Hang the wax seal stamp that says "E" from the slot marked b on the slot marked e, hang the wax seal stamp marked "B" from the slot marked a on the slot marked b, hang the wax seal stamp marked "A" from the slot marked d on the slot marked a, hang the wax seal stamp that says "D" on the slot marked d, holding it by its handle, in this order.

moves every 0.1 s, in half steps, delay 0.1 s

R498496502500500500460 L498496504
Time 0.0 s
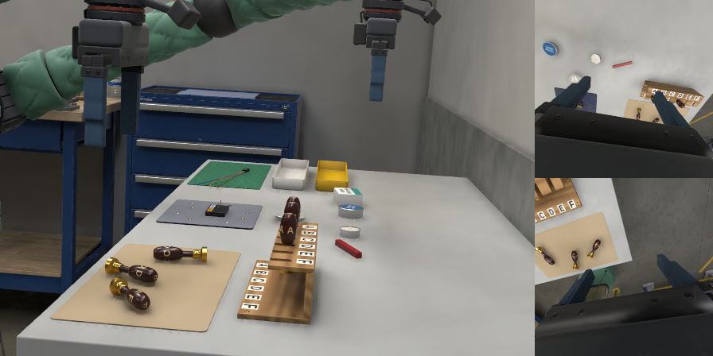C510 R460530475500600500488500401110e344508437 L549521591500600500488500401110e472484691

R505498512500506500460 L498496504
R515502527500514500460e532492506
R530506545500524500460e550482510 L498498502
R541512558500532500474e557466517
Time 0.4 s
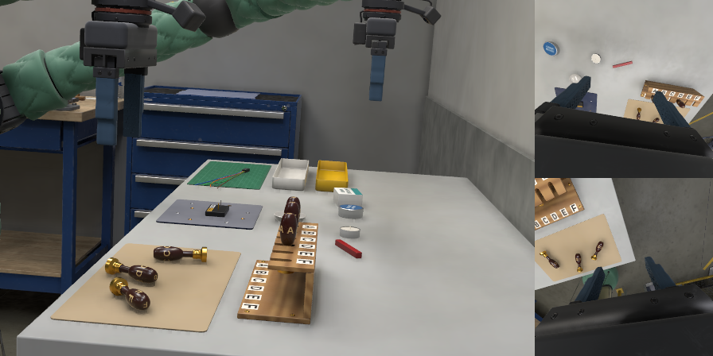C510 R462530478500600500481500402060e346507437 L549521591500600500488500401110e472484691

R549512566500536500500
R549514570500538498500
R547512568500538498500
R547512566500538500500e573478523
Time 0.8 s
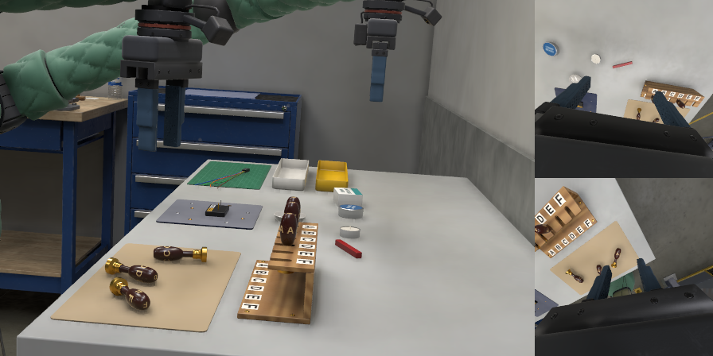C510 R472534491500600500456500410045e356499441 L549521591500600500488500401110e472484691

R549512568500538500500e575478526 L496496502
R551516568500538498500e575472532
R551512568500538498500e572462537
R549512568500538498500e572464539
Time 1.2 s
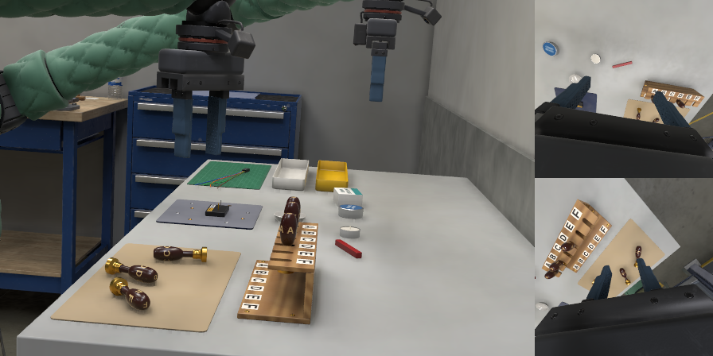C510 R483537505500600499434499425045e369493446 L549521591500600500488500401110e472484691

R547512570500538500500e574468542
R549514570500540500500e576470546
R549514568500538498500e574472548
R549514566500538498500e574480546
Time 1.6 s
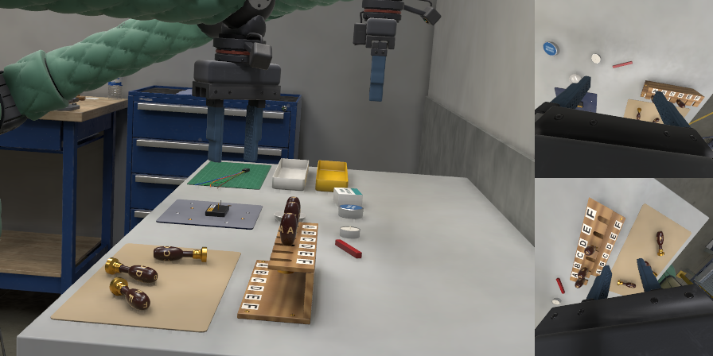C510 R494541518499600499415499447045e382486455 L549521591500600500488500401110e472484691

R549514568502538498500e580504538
R549514568502538498500e582510540
R547518564500538500500
R545518562500538500500
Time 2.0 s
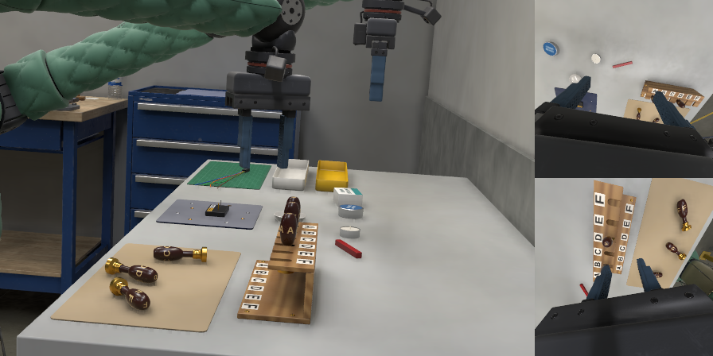C510 R504545532500600500404500471045e396483462 L549521591500600500488500401110e472484691

R541524560500538498500
R536530552500538498500
R526532539500532498500e550500538
R515530525500524498500
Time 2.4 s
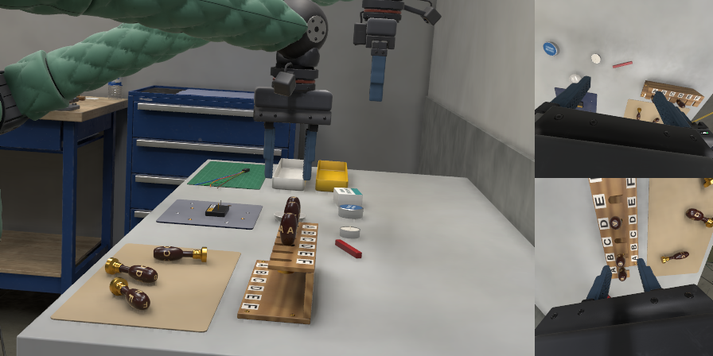C510 R513551543500600500400500498045e407481471 L549521591500600500488500401110e471484691

R505520512500514498500
R500512506500508500500
hold
hold
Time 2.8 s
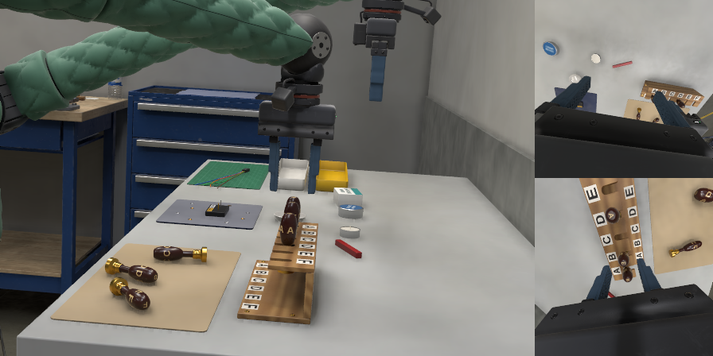C510 R514555545500600500400500508045e410481474 L549521591500600500488500401110e471484691

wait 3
R498496504
R496494504
hold
hold
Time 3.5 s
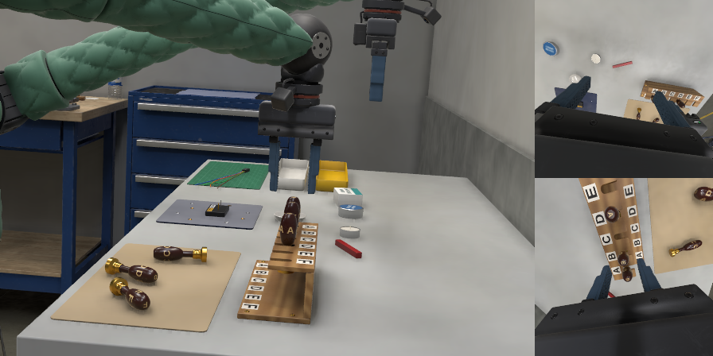C510 R514555545500600500400500508045e410481474 L549521591500600500488500401110e471484691

hold
R500520504
R500542504
R500556502e526526505
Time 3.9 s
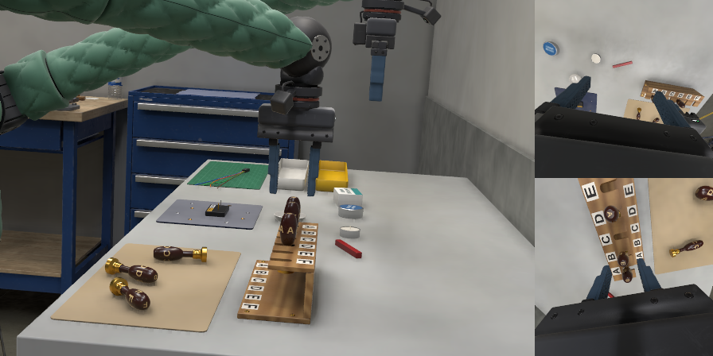C510 R514558546500600500400500508045e411481474 L549521591500600500488500401110e471484691

R500550500
R498532502
R498512504500500500460
R498502504500500500460
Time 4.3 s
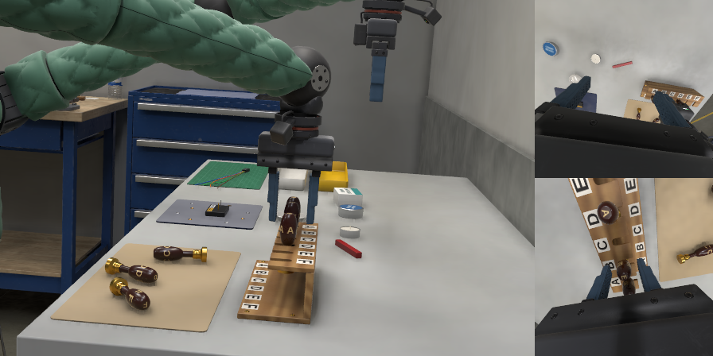C510 R515567545500600500400500508045e413485474 L549521591500600500488500401110e471484691

R498500502500500500460
R498498502500500498465
hold
hold
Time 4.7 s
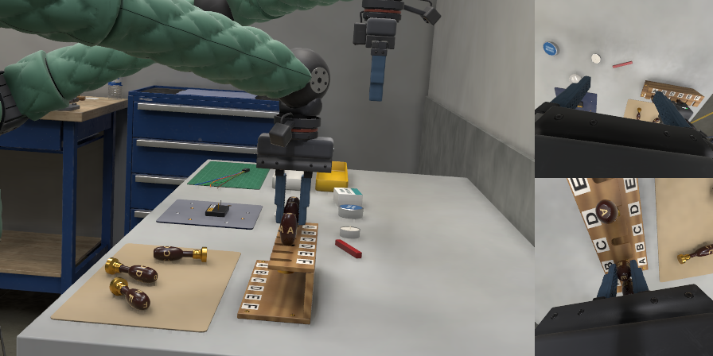C510 R514567546500600500400500508022e413485473 L549521591500600500488500401110e471484691

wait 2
R496492502
R490486502
R474486503
R458490504
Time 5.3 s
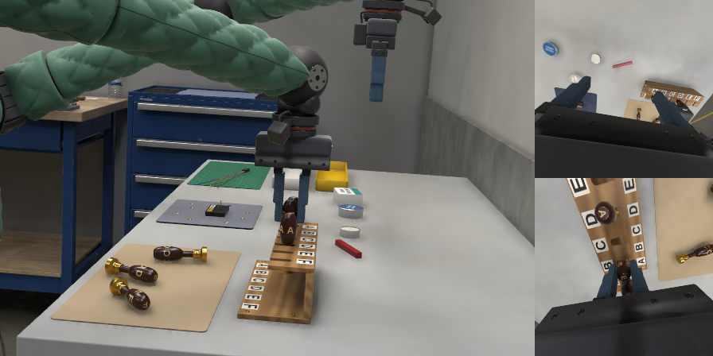C510 R513566546501600500400500508022e412485473 L549521591500600500488500401110e471484691

R448494492
R449496474e476536461
R463496440e468550450
R480498411e464546452
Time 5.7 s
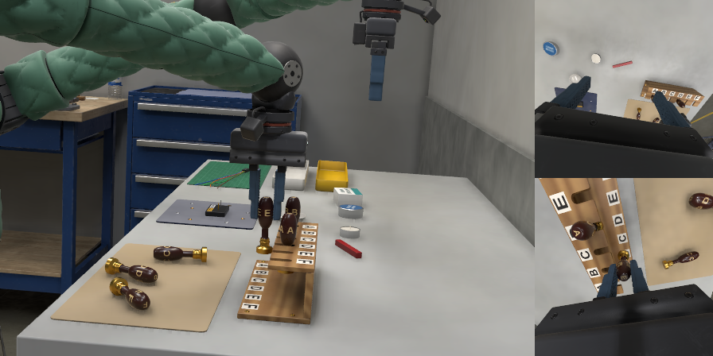C510 R504566542501600500400501508022e405487467 L549521591500600500488500401110e471484691

R489496397e462534460
R491496401e466528466
R496496424
R502496448
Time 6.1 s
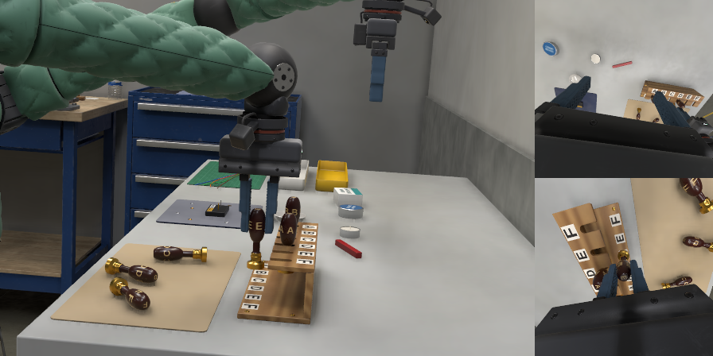C510 R502566522501600501400501508022e395494457 L549521591500600500488500401110e471484691

R507498476
R510496492
R510496500
R508496500
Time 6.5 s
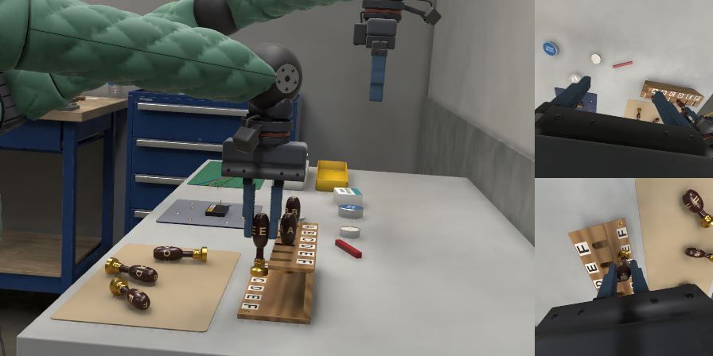C510 R504566516500600500400500508022e393496455 L549521591500600500488500401110e472484691

R504496502
hold
hold
hold
R510496500
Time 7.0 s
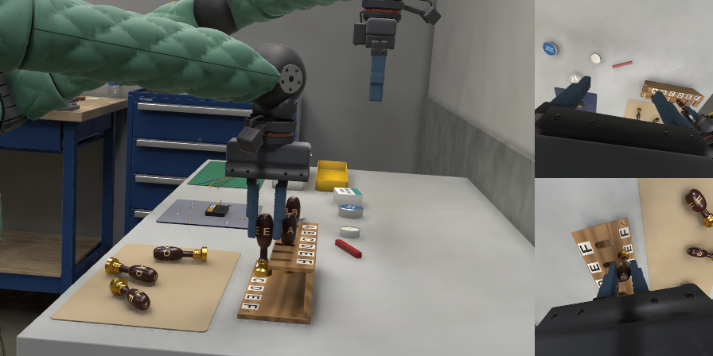C510 R505566516500600500400500508022e394496455 L549521591500600500488500401110e472484691

R522496501
R530496501
R528496501
R524498499
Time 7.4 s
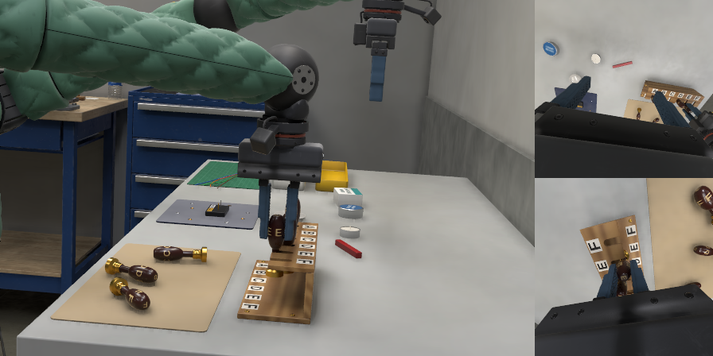C510 R509566516500600500400500508022e397496457 L549521591500600500488500401110e472484691

R518502501e529500517
R508502500
R502500502500500500523
hold
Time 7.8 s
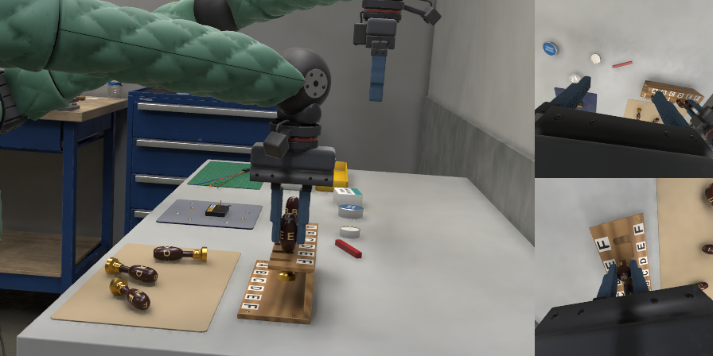C510 R513567516500600500400500508022e400495459 L549521591500600500488500401110e471484691

hold
hold
hold
hold
R498472506
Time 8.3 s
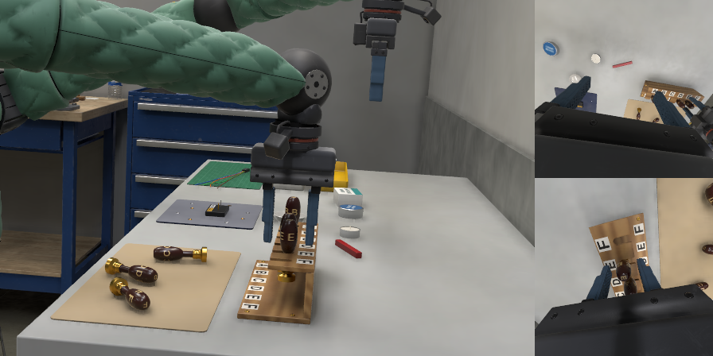C510 R513567516500600500400500508045e400495459 L549521591500600500488500401110e471484691

R497448514
R500440544
R502452578e546474542
R507472604e558472553
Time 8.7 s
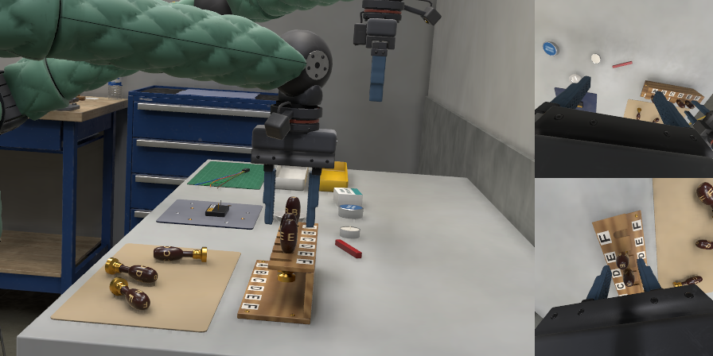C510 R513560519500600500400500508045e400492460 L549521591500600500488500401110e471484691

R507488612e563478557
R505500610e565488555
R505500606500500500500e563490555
R504498588e554494549
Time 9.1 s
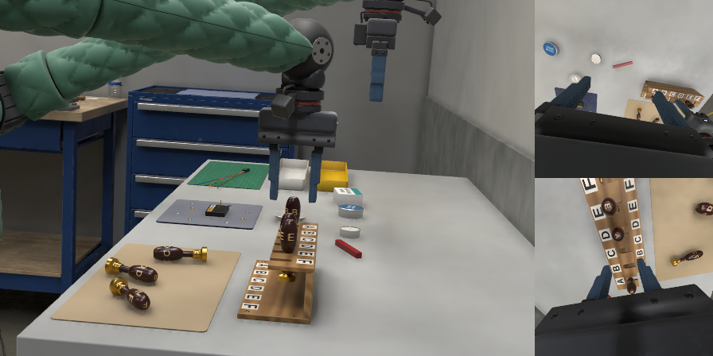C510 R515557541500600500400500508045e410486470 L549521591500600500488500401110e472484691

R501498564
R500496540
R499496520
hold
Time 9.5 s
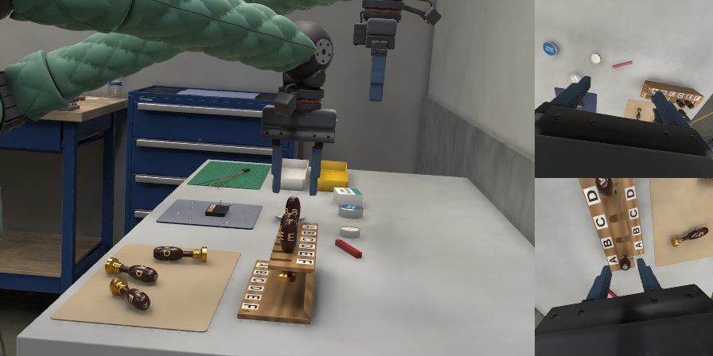C510 R516557555500600500400500508045e416484477 L549521591500600500488500401110e471484691

R498496504
R498496504
hold
R498500502
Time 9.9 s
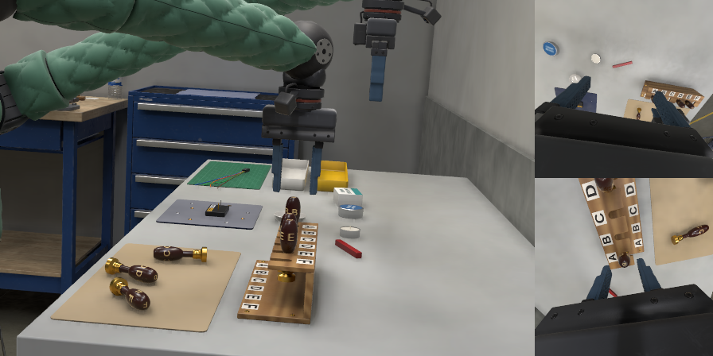C510 R516557556500600500400500508045e417484478 L549521591500600500488500401110e471484691

R498516502
R498534502
R498544502
R498540502e522520507
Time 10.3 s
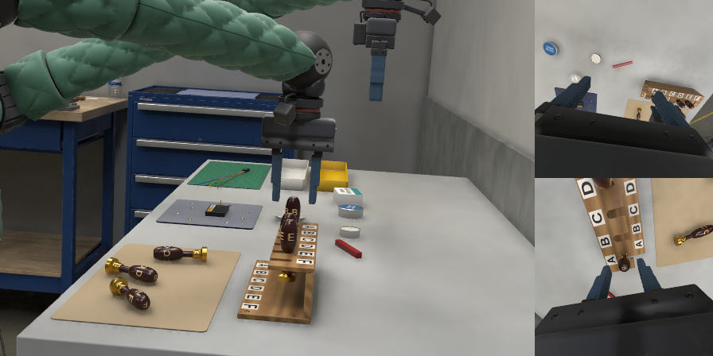C510 R516562556500600500400500508045e417485477 L549521591500600500488500401110e471484691

R498526502
R498508504500500500460
R498500502500500500460
R498500502500500500460
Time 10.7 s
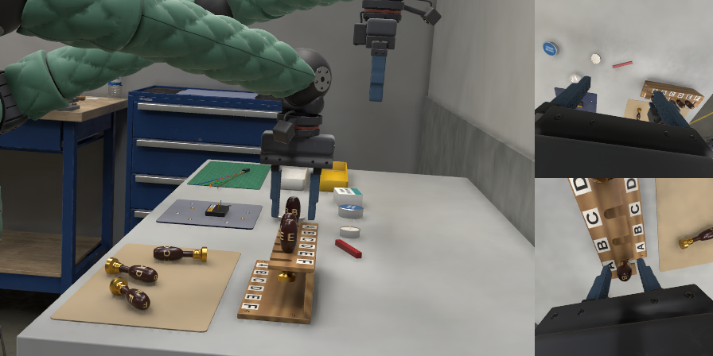C510 R516567556500600500400500508039e419487477 L549521591500600500488500401110e471484691

R498500502500500500471
hold
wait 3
R496492502
R490488504
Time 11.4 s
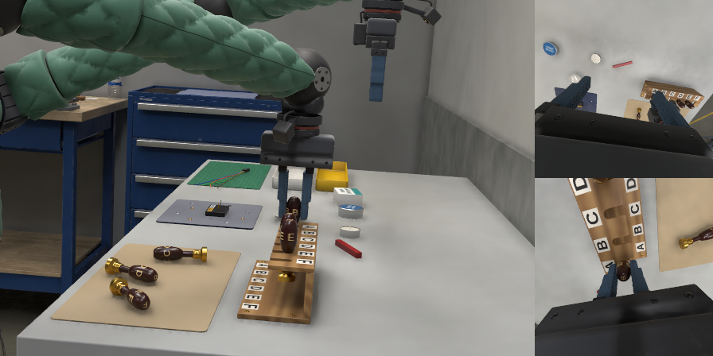C510 R516568556500600500400500508022e419487477 L549521591500600500488500401110e472484691

R474488505
R458492502
R451494488
R455494470
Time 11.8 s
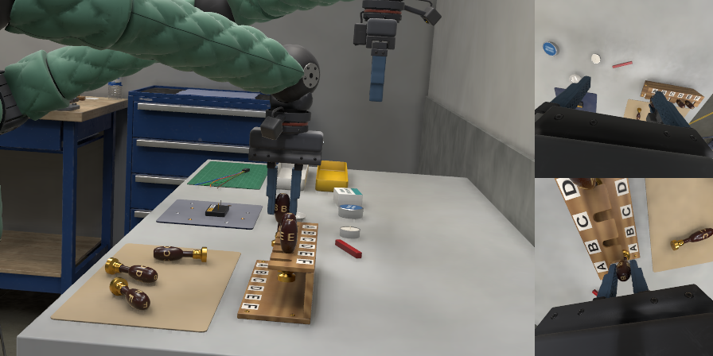C510 R510566556500600500400500508022e416487475 L549521591500600500488500401110e471484691

R472496459e479512477
R490498457
R501496472
R505496488
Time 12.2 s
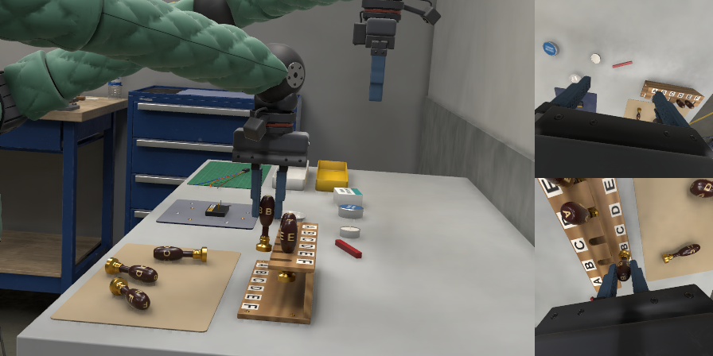C510 R505566547500600500400500508022e409488469 L549521591500600500488500401110e471484691

R506496498
R508496500
hold
hold
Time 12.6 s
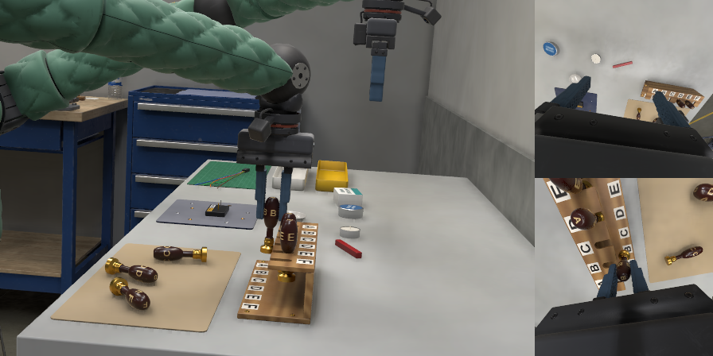C510 R507566546500600500400500508022e409488468 L549521591500600500488500401110e471484691

hold
hold
R510496502
R522494503
R530496501
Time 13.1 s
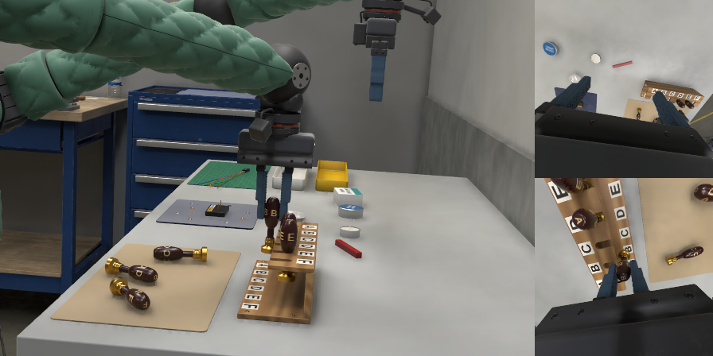C510 R508566546500600500400500508022e409489469 L549521591500600500488500401110e471484691

R528496501
R524500499
R516502501e525506517
R508504500
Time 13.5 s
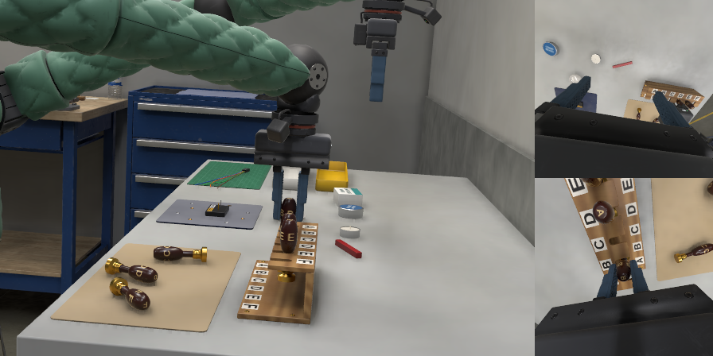C510 R514566546499600500400499508022e413489471 L549521591500600500488500401110e471484691

R502500502500500498523
hold
hold
hold
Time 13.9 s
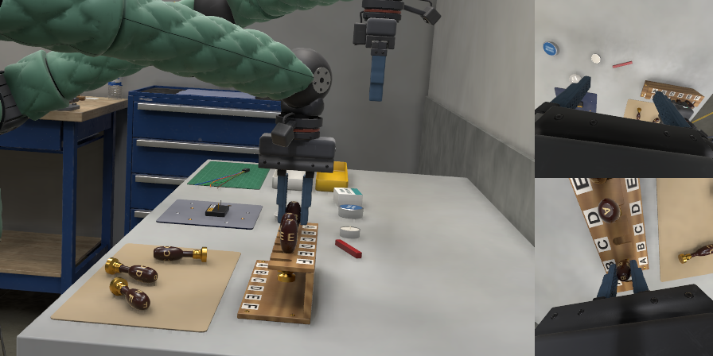C510 R515567546500600500400500508026e414489472 L549521591500600500488500401110e471484691

hold
hold
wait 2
R498478502
R498458496498500500500
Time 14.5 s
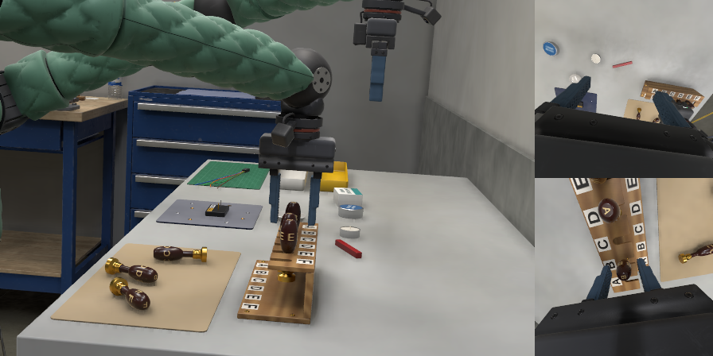C510 R515567546500600500400500508045e414489472 L549521591500600500488500401110e471484691

R495444474
R492448450
R491464428e475508477
R492486424e477514475
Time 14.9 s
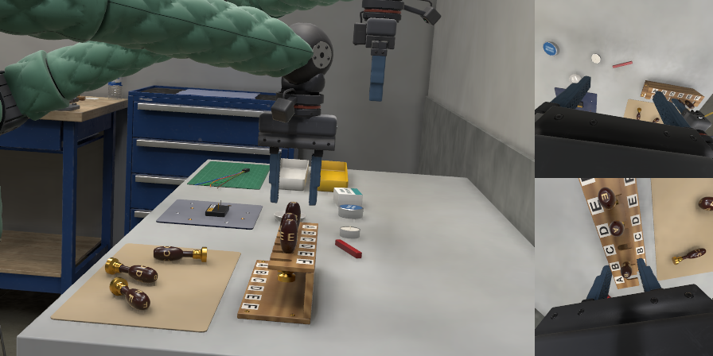C510 R515557538500600500400500508045e410487469 L549521591500600500488500401110e471484691

R493498440e487518481
R494500460e497516488
R495498480
R496496490
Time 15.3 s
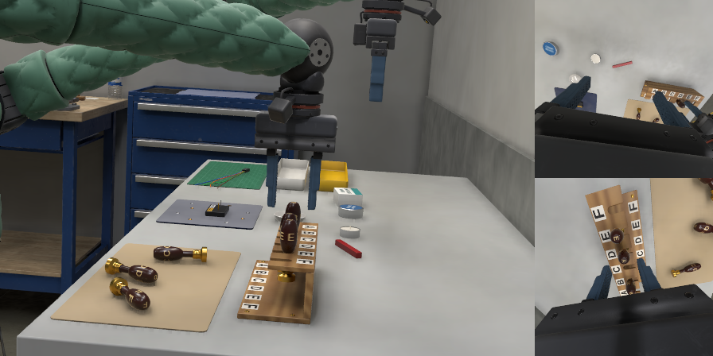C510 R514557527500600500400500508045e404489464 L549521591500600500488500401110e471484691

hold
hold
hold
R498516502
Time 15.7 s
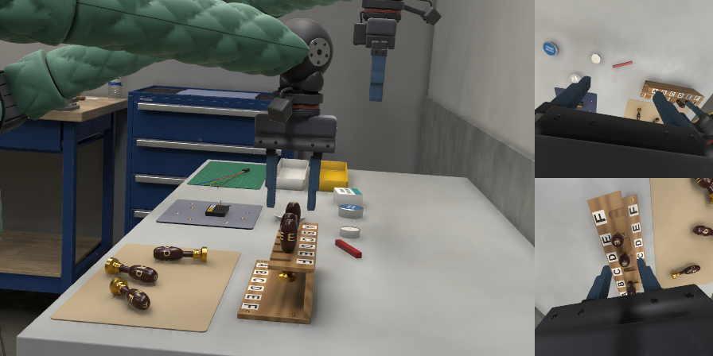C510 R513557526500600500400500508045e403489463 L549521591500600500488500401110e472484691

R498536502
R498546500
R498540500
R498524502
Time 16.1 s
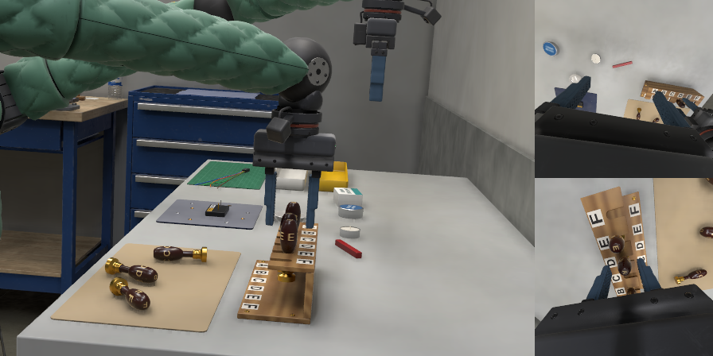C510 R513565525500600500400500508045e404492463 L549521591500600500488500401110e472484691

R496510504500500500460
R496502504500500500460
R498500502500500500460
Re516502511
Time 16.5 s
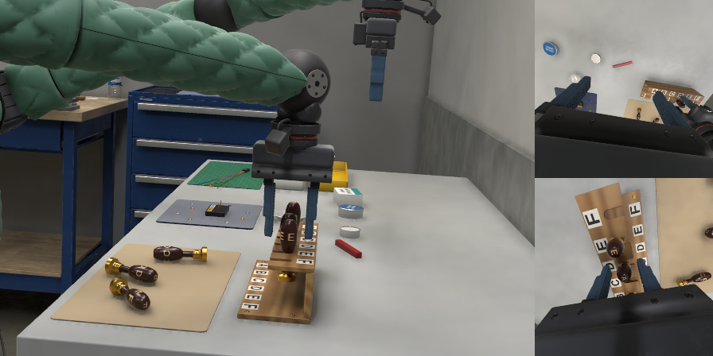C510 R513568526500600500400500508045e404494462 L549521591500600500488500401110e472484691

hold
hold
R498496504500500500471
hold
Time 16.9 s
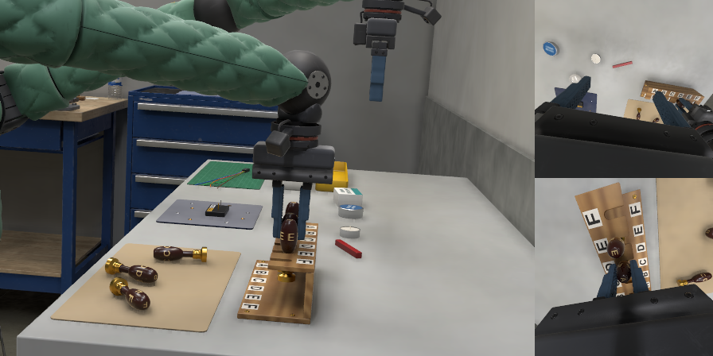C510 R513568525500600500400500508022e404493463 L549521591500600500488500401110e471484691

hold
R492490504
R484486503
R470488505
R458492508
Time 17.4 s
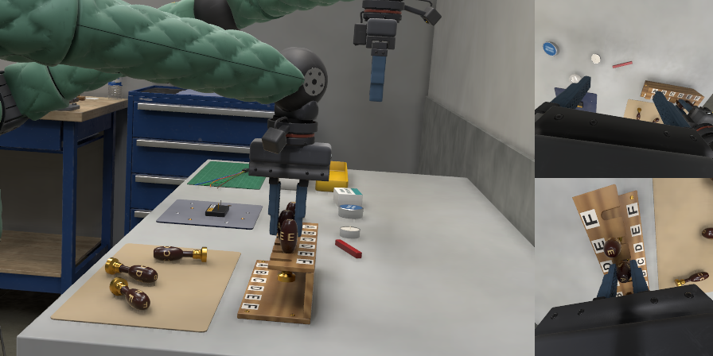C510 R511567526500600500400500508022e403493462 L549521591500600500488500401110e471484691

R453494522
R458496542e504496504
R477496571e531486525
R495496596e556482545
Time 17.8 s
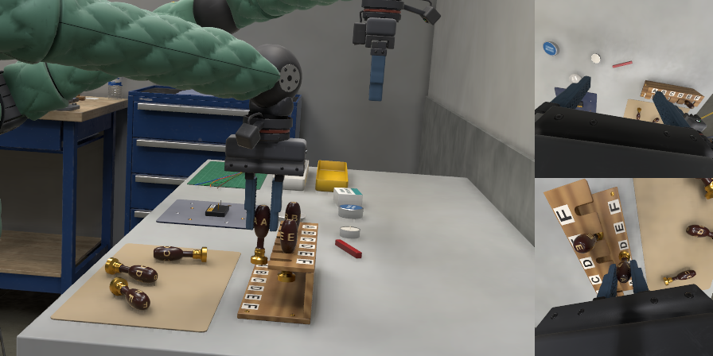C510 R503567531500600500400500508022e399492460 L549521591500600500488500401110e471484691

R505496608e567482555
R507498600e564488553
R508498576e554494545
R510496551e542500534
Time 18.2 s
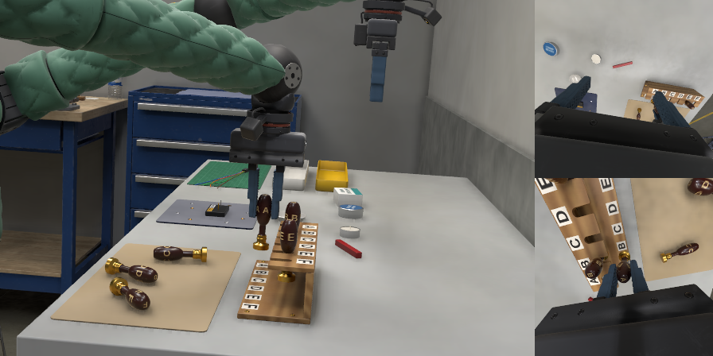C510 R504567552500600499400500508022e409487469 L549521591500600500488500401110e472484691

R509494526
R510496510
R510496502
R510496500
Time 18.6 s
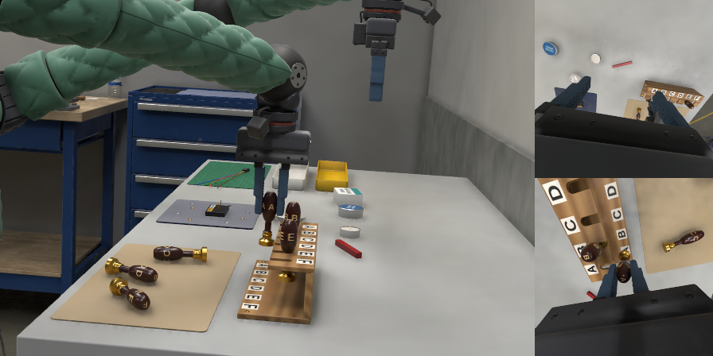C510 R507567556500600500400500508022e413486473 L549521590500600500488500401110e471484690

hold
hold
hold
hold
R510496502
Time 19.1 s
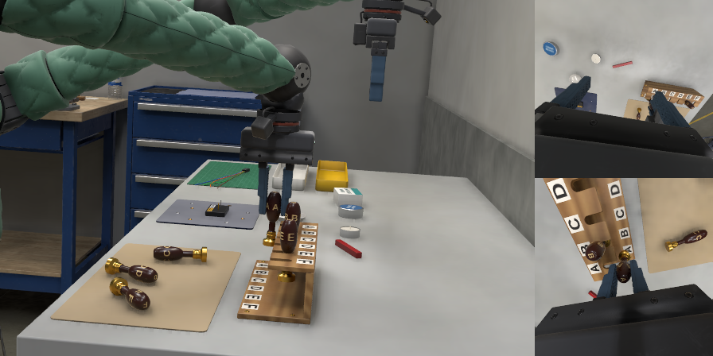C510 R508567556500600500400500508022e414487474 L549521591500600500488500401110e471484691

R524496501
R530498499
R528498499
R522500499
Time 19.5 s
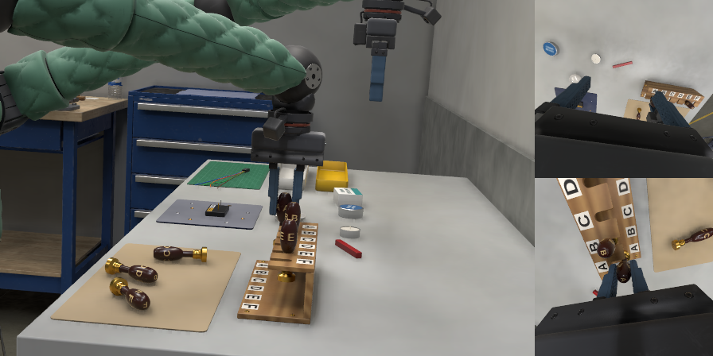C510 R513567556499600500400499508022e417487475 L549521591500600500488500401110e471484691

R518502501
R508502502
R502500502500500498523
hold
